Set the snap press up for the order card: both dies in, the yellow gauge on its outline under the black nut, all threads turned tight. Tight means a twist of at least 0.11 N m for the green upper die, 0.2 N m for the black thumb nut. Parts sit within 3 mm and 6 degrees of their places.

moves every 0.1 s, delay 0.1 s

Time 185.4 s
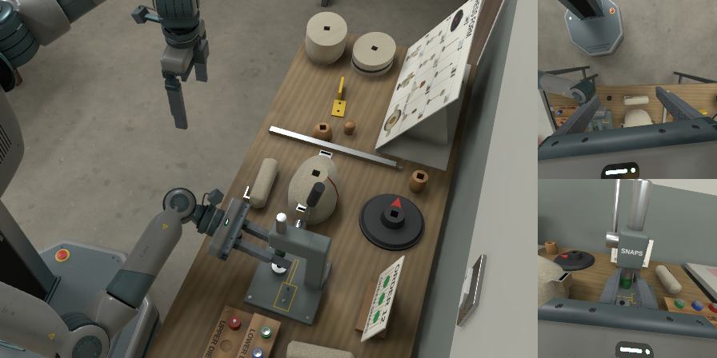C555 R513778393591526467466500406029e406775345 L461725458500600500524500597128e450677539

R496500511
R516499503
R531499494
R539499489
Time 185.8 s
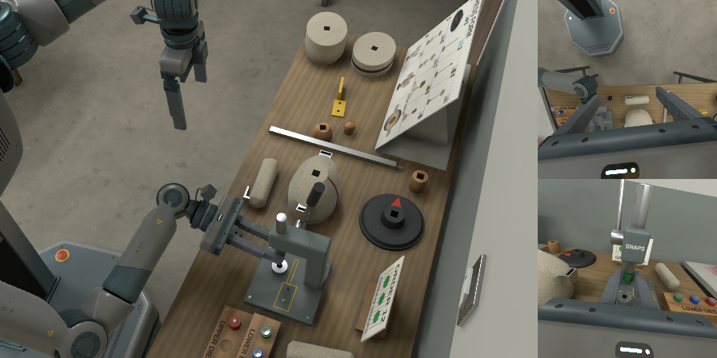C555 R512778395590526466465500407028e405776348 L460725457500600500524500597128e450677539

R535499487
R521498485
R502498488
R481498496
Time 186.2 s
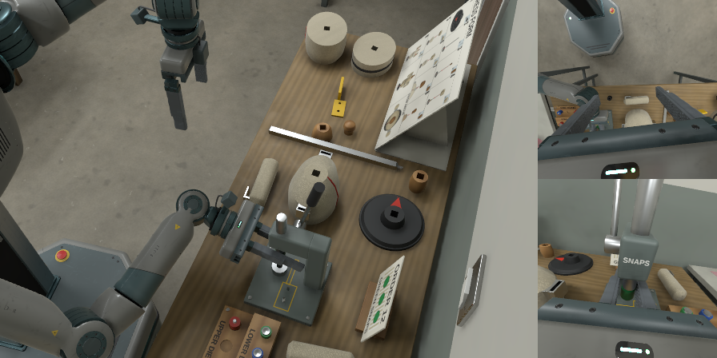C555 R522778391591526466465500406027e409772347 L461725457500600500524500597128e450677539

R468499503
R459499509
R463499512
R477499514
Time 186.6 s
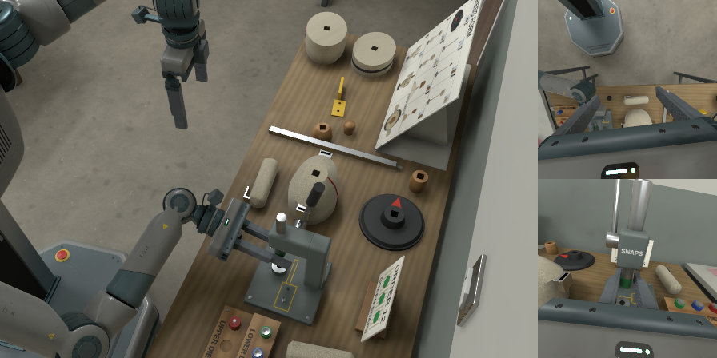C555 R513778393591526467466500406029e406775345 L461725458500600500524500597128e450677539

R496500511
R516500503
R530500494
R539499489
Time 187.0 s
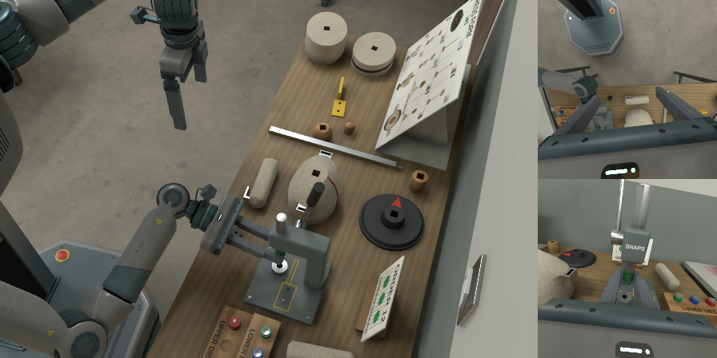C555 R512778395590526466465500407028e405776348 L460725457500600500524500597128e450677539

R535498487
R521498485
R501498488
R481499496
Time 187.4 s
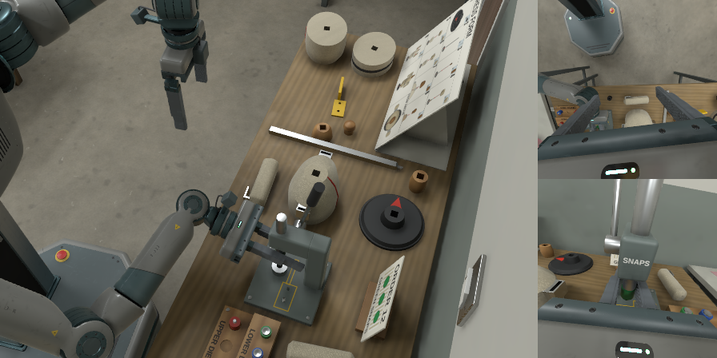C555 R521778391590526466465500406028e409773347 L461725457500600500524500597128e450677539

R469499503
R462499508
R465499507
R476499503
